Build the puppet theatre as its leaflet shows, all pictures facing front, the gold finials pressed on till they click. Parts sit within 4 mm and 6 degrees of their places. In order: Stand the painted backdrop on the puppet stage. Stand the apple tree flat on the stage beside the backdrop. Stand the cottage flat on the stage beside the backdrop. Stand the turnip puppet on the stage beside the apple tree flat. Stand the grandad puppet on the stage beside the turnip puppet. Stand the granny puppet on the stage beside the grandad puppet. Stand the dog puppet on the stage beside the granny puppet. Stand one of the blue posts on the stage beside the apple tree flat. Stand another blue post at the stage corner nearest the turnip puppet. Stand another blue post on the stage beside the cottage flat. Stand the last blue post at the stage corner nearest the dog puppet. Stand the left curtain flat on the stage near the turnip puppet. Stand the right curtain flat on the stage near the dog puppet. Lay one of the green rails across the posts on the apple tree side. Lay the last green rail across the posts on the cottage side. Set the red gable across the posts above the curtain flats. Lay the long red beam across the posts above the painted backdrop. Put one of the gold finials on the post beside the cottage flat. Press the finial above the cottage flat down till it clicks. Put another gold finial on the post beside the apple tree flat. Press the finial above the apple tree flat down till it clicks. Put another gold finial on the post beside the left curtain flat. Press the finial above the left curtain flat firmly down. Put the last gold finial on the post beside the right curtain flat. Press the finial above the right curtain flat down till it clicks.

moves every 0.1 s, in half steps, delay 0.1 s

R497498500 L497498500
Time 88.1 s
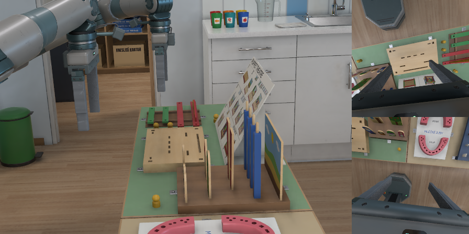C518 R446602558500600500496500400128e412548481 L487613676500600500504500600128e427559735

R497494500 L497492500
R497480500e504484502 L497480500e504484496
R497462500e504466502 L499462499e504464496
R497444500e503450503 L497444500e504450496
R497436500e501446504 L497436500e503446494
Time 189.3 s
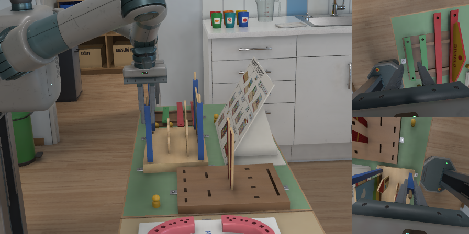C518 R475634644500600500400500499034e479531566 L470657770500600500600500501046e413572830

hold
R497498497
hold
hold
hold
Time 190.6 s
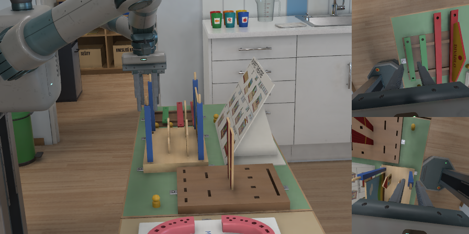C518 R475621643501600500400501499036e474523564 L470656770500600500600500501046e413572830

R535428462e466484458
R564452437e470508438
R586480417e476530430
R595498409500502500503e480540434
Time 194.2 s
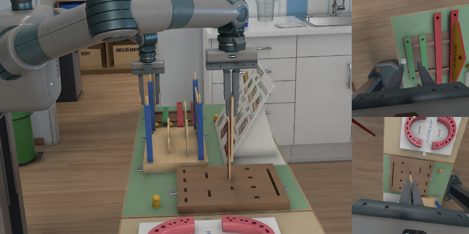C518 R534610590500600501400500500005e465538539 L470656770500600500600500501046e412572830

R475382540e493438531
R465394560
R455416580
R447436596
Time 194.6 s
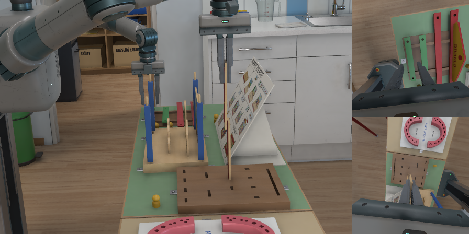C518 R529588600500600500400500500005e463524545 L470656770500600500600500501046e412572830

R443460606
R438476610e512462549
R438484612e514464553
R437486614e515464557
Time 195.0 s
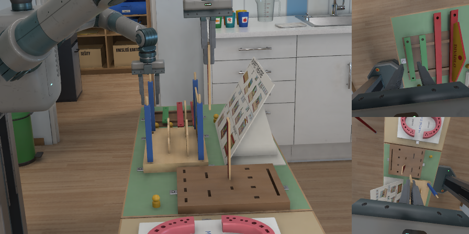C518 R518582620500600500400500500005e464517553 L470656770500600500600500501046e412572830

R437488614e518468563
R438488612e517468569
R438488612e517470571
R438488612e516470576
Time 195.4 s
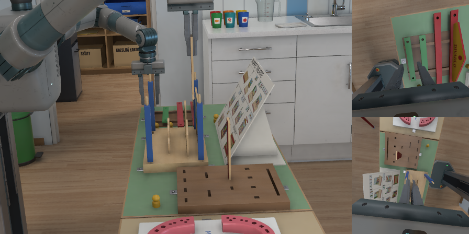C518 R507580640500600500400500500005e467511565 L470657770500600500600500501046e413572830

R438490612e516470581
R437492614e513472587
R435496612e512476590
R435500612e511480594
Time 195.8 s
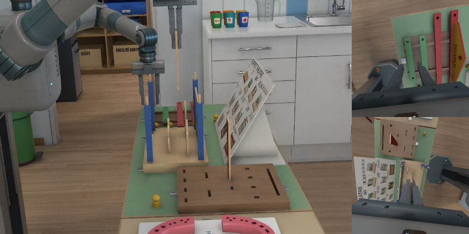C518 R498579658500600500400500500005e469506576 L470657770500600500600500501046e413572830

R438508612e511484597
R439516611e509488601
R440528608e508494602
R443540606e509502601
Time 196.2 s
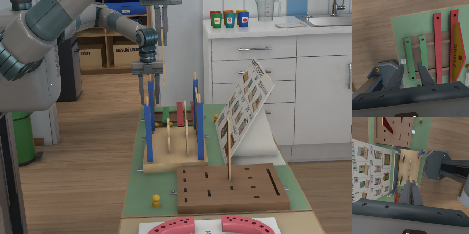C518 R486582682500600500400500500005e470502599 L470657770500600500600500501046e413572830

R446558597e512512598
R452574586e517522594
R459594568e520532583
R468606551
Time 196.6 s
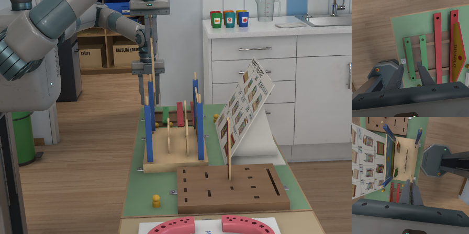C518 R477594698500600500400500500005e472504616 L470656770500600500600500501046e413572830

R480614535
R491616522
R495612521
R498602521501498499500
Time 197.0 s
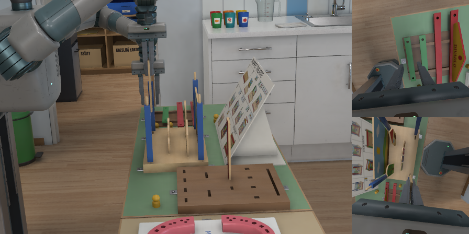C518 R475615704500600500400500500005e477514626 L470657770500600500600500501046e413572830

R497584517e515544543
R498562510e509530530
R497536503
hold
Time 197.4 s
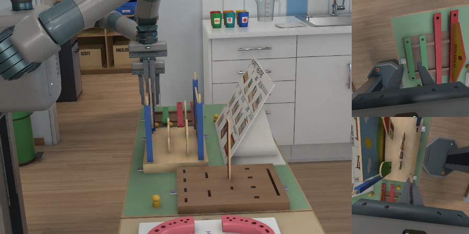C518 R475628706500600500400500499005e479520631 L470657770500600500600500501046e413572830

hold
hold
hold
R497508497
R497518497
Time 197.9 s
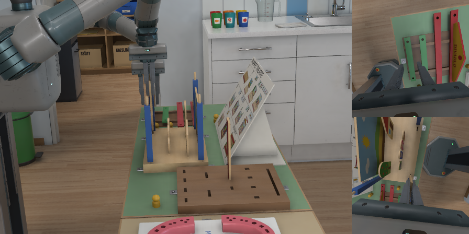C518 R475629706500600500400500499005e479520632 L470657770500600500600500501046e413572830

R497524497
R497524497
R497524497
R499524499
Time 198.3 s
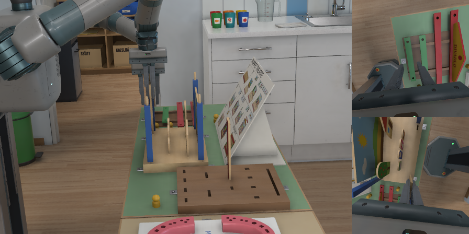C518 R475633706500600500400500499005e480523633 L470657770500600500600500501046e413572830

hold
R499506499
hold
hold
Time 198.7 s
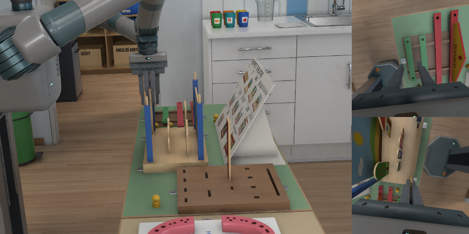C518 R475636706500600500400500499005e481524634 L470656770500600500600500501046e413572830

hold
hold
R499498499500500500510
R499498499500500500507
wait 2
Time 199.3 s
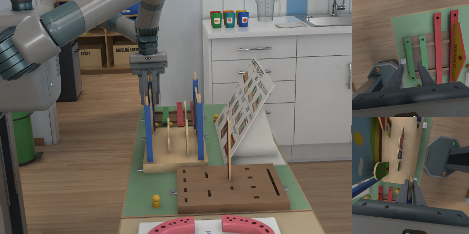C518 R475636706500600500400500499012e481524634 L470657770500600500600500501046e413572830

hold
hold
hold
R497498497
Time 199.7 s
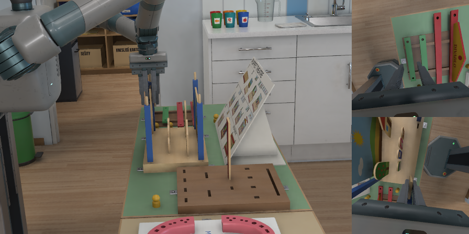C518 R475636706500600500400500499012e481524634 L470657770500600500600500501046e413572830

hold
hold
R497500497
hold
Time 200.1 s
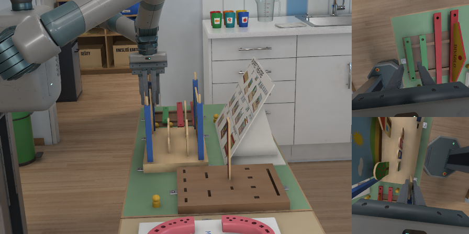C518 R475636706500600500400500499012e481524634 L470657770500600500600500501046e413572830

R497484497
R497458497
R497432497
R497416497
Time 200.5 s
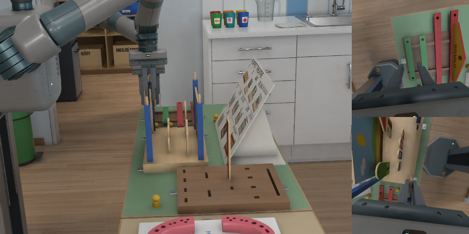C518 R474630706500600500400500499012e480521632 L470657770500600500600500501046e413572830

R505414487500500500503
R517420468
R535434443e497472432
R548452417e503482412
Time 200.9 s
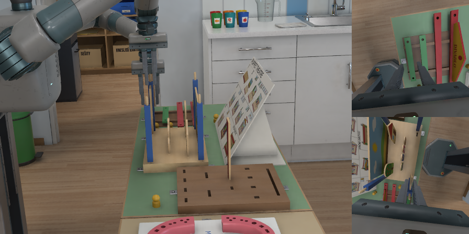C518 R477616702500600500400500499015e478514623 L470657770500600500600500501046e413572830

R560466400500500500506e506492398
R563476392e508502394
R565482390500500500504e505508397
R565484390e502512400
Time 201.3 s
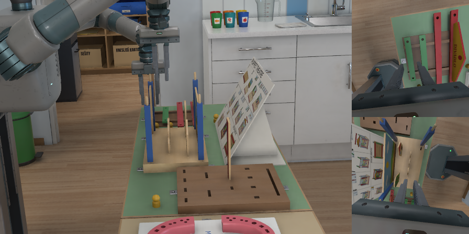C518 R489611683500600501400500499025e479513604 L470656770500600500600500501046e413572830

R565486390500500500504e499514402
R565486390
R565488390499502499504
R566490389
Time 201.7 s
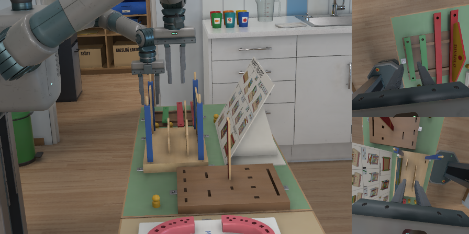C518 R501609664500600501400500499033e478516585 L470656770500600500600500501046e413572830

R566492389499500499504
R566492389e487522425
R565494390500500500503e485522432
R565496390
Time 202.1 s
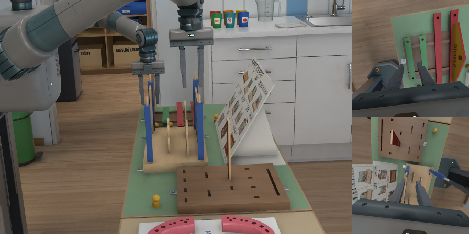C518 R513608644500600501400500499040e475520570 L470657770500600500600500501046e413572830

R565502390499500499504
R565508390
R563518392499500499504
R563530395e499538460
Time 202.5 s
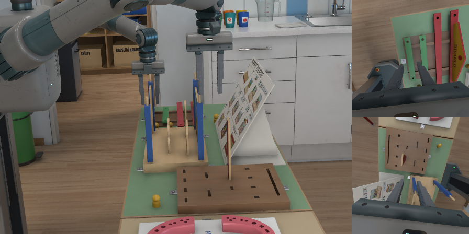C518 R525609625500600501400500499048e473526559 L470656770500600500600500501046e412572830

R554552411
R539578436
R520598462
R506604483
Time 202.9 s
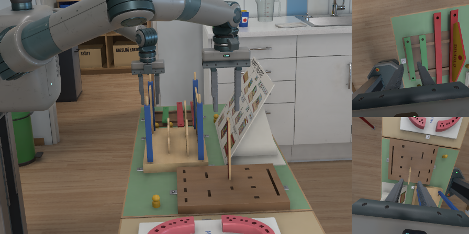C518 R534622613500600501400500499048e474534554 L470656770500600500600500501046e412572830

R500594494e521548505
R497576500e518534511
R497548500
R497524500500500500500
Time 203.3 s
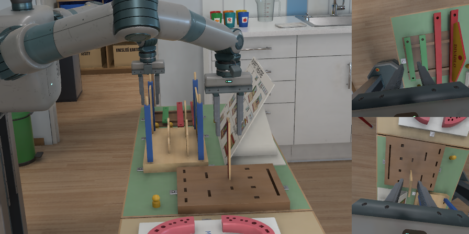C518 R534636612500600500400500499048e477541554 L470657770500600500600500501046e412572830

hold
hold
hold
R499498499500500500460
